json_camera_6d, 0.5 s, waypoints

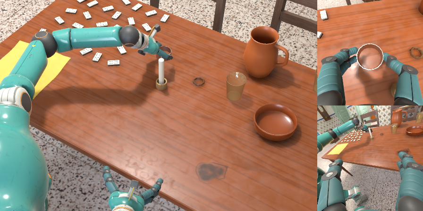R -70 197 1426, 10 -46 88, 96 29 5, 126, tips 0 -75 146, 12 74 147, -12 74 147. L 18 -207 2036, 51 15 84, 65 57 -50, 56, tips 0 37 145, 12 -36 146, -12 -36 146. Camera 1427, -1 -68 -74
{"right": {"position": [-0.070, 0.197, 1.426], "rotation": [0.277, -0.838, -0.471, 0.956, 0.289, 0.047], "gripper": 0.126, "thumb": [0.000, -0.075, 0.146], "index": [0.012, 0.074, 0.147], "middle": [-0.012, 0.074, 0.147]}, "left": {"position": [0.018, -0.207, 2.036], "rotation": [0.555, -0.809, -0.191, 0.655, 0.567, -0.500], "gripper": 0.056, "thumb": [0.000, 0.037, 0.145], "index": [0.012, -0.036, 0.146], "middle": [-0.012, -0.036, 0.146]}}

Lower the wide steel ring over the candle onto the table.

{"right": {"position": [-0.070, 0.197, 1.426], "rotation": [0.277, -0.838, -0.470, 0.956, 0.289, 0.047], "gripper": 0.126, "thumb": [0.000, -0.075, 0.146], "index": [0.012, 0.074, 0.147], "middle": [-0.012, 0.074, 0.147]}, "left": {"position": [0.011, -0.232, 1.908], "rotation": [0.559, -0.803, -0.205, 0.642, 0.576, -0.506], "gripper": 0.041, "thumb": [0.000, 0.030, 0.144], "index": [0.012, -0.031, 0.146], "middle": [-0.012, -0.032, 0.146]}}
